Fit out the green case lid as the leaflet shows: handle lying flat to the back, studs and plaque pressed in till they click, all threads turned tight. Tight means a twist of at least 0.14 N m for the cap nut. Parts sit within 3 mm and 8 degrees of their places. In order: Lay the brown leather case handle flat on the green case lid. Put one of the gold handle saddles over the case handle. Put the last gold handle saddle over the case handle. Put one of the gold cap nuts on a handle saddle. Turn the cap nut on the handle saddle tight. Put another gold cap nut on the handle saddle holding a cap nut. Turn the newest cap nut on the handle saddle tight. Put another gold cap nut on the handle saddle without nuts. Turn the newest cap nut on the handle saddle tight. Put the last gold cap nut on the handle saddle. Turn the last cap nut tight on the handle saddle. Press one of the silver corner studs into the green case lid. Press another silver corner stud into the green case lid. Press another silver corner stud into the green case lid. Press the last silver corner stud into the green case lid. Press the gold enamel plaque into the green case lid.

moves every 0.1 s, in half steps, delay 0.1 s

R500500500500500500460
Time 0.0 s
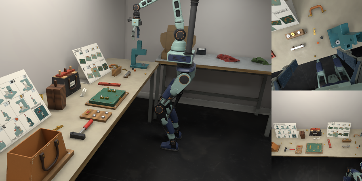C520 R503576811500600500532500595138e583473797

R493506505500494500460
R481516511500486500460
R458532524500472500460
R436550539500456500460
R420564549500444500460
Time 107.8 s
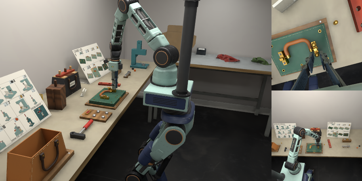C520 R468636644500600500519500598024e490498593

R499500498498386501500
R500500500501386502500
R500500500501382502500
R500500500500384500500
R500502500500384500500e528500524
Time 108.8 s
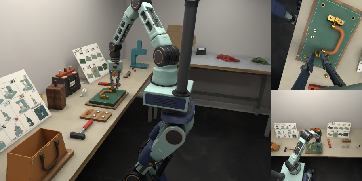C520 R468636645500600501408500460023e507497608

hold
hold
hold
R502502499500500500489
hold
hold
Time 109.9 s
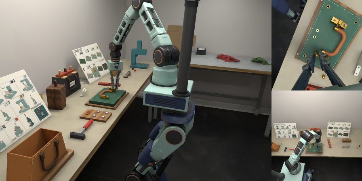C520 R468636645499600500409499459016e508497609

R502502499501608497500
R502504499501618497500
R502504499499620498500
R502506499499618498500
R502506499499618498500
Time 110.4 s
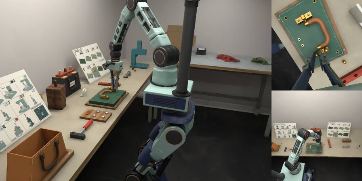C520 R468636645499600500417499556016e500497602

R502506499499618498500
R504506499499618496500
R504506499499620496500e454512468
R504508499499618498500
R504508499499618498500
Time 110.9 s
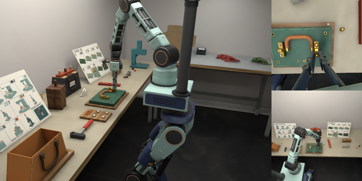C520 R468636645499600500514500599015e491498594

R504508499499620496500
R504508499499618496500
R503508497499620498500
R503508497499618498500e460524468
R503508497499618498500e458528467
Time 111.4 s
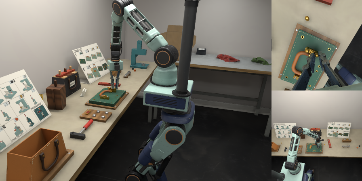C520 R468636645499600500595501530015e482502587

R501508497499618498500
R501508497499618498500
R501508497499620498500
R501508497499618498500
R501508497499620498500e463538471
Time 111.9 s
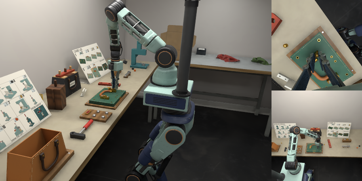C520 R468636645499600500569501428015e473508579

R499508498499620498500
R499508498499620498500
R499508498499618498500
R499508498499618498500e473538478
R500508500499620498500e473540478
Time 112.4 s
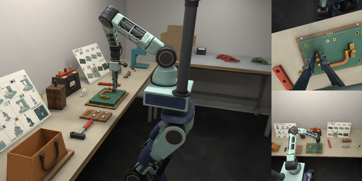C520 R468636644499600500464500407015e465516573

R500508500499618498500e476538481
R500506500499592498500
R500504500501544497500
R500502500502512499508
hold
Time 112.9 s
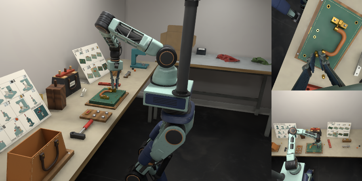C520 R468636644500600500410500456015e461523568

hold
hold
R498502501500474500500
R498500501500428500500
R499500498500398500500e516476513
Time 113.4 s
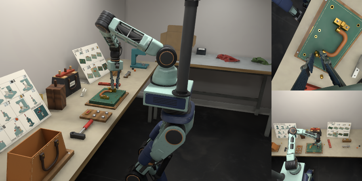C520 R468636644499600500418500443023e461522569

R499500498500388500500
R500498500500386500500
R498498501500388500500
R498500501500388500500e520476518
R497500499500388500500
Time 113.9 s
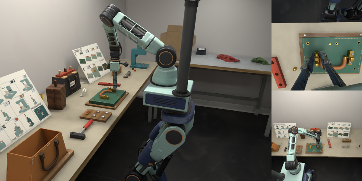C520 R467636644500600500509500400023e467514573

R499500498500386500500
R500500496500388500500
R501500497498388501500
R501500497498388501500e528476524
R502500499500388500500
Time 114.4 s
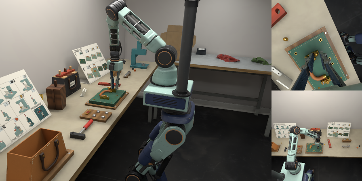C520 R468636644500600500592500460023e474507580

R503500497500386500500
R504500500500390500500
R503500501498390501500
R503500501498388501500
R503500501501388502500e531486525
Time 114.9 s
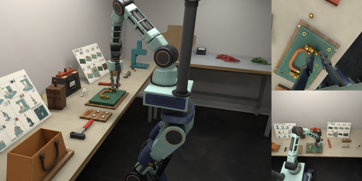C520 R468636644500600500578500562023e483501587

R503500501501390502500
R503500501500388500500
R501500504500414500500
R501500502500458500500
hold
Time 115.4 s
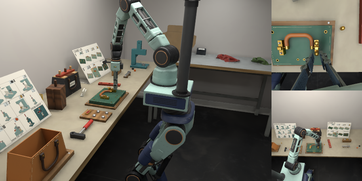C520 R469636644500600500498500600023e491498594

hold
hold
R499506503500498500500
R499510503500494500500
R499508503
R498502501500498500476
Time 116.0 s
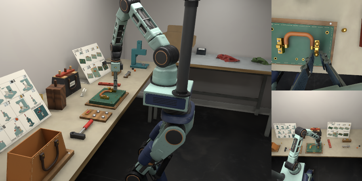C520 R469638645500600500494500600023e491498595

R500500500
hold
hold
hold
hold
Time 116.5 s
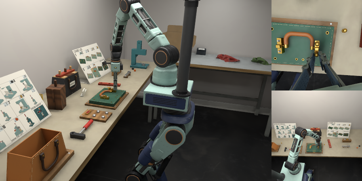C520 R469638645500600500494500600017e491499596

R500500500500504500500
R500500500500522500500
R500500500500540500500
R499500498500548500500
R499500498500544500500
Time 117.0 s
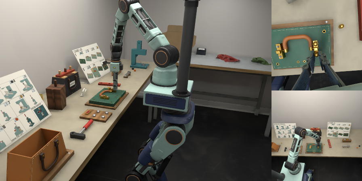C520 R469638645500600500514500599016e490499595

R500500500500528500500
hold
hold
R500500500500520500500
R499500498500542500500
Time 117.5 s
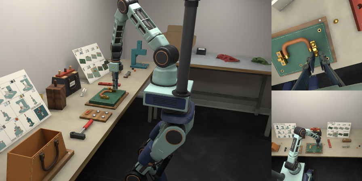C520 R469638644500600500531500595016e488499593

R499500498500550500500
R499500498500546500500e481508484
R502500499499528498500
R500500500
hold
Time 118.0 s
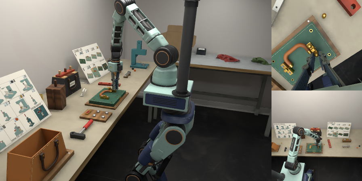C520 R468638644500600500562500579017e485501590

hold
R500500500500500500510
R500500500500500500509
hold
hold
hold
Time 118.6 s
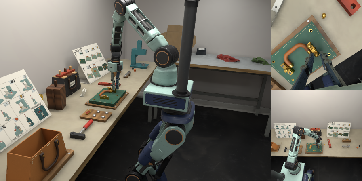C520 R468638644500600500562500579026e485501590

hold
R500486500
R499470503500498500500
R494454513501484502503
R486450526500466500500
R478466545500440500500
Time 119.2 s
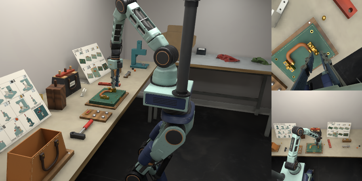C520 R468632645500600500558500582026e487498588

R472490556500418500500
R469500565500410500500
R469500565500410500500
R468500563501410502500e506534551
R468502563501410502500e506536551
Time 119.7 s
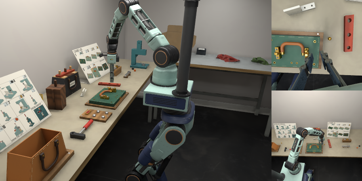C520 R461627660501600500488500599029e490502599

R471506560501410502500e508540550
R474514557501414504500e509542548
R479536546501434504500
R482554532501460502500
R489552517501482502500
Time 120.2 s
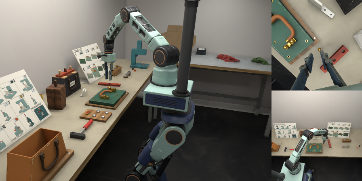C520 R453631676500600499421500561029e492515613

R496536506503496501500
R501518502
hold
hold
hold
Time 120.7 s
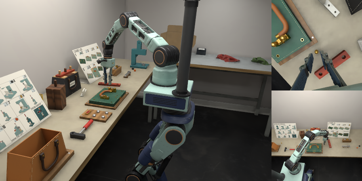C520 R452639679500600500416500554029e490521616

R499508498
R501518497
R501532497
R502540499
R500534500500498500500
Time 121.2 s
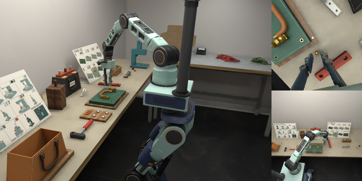C520 R452643678500600500416500555029e490523617

R500522500
hold
R500504500
R499500498500500500471
hold
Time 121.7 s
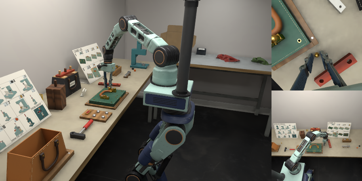C520 R452649678500600500416500554029e489526618

R500500500
hold
hold
hold
hold
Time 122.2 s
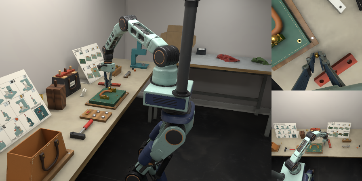C520 R452649678500600500416500554017e489526618

hold
R500484500
R500464500
R500430494
R499410481500496500500
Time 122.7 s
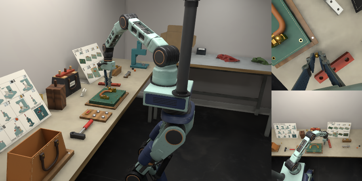C520 R452643678500600500416500554016e490524618

R495416448500478500500
R495442414497458499500
R496470393499448498500
R494490382499446498500e507444446
R493500379497444499500e506452447
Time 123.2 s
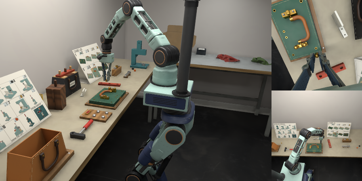C520 R451627658499600501403499524016e495504606

R495500380497444499500
R495498380497446499500
R495500378500446500500
R494504387500448500500
R494512400497450499500
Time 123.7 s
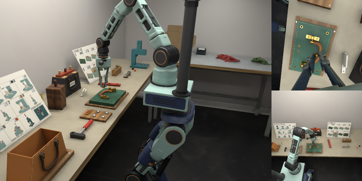C520 R449627624500600501404500472016e497492592

R496522439497470499500
R499530475
R500520496
R500506500
hold
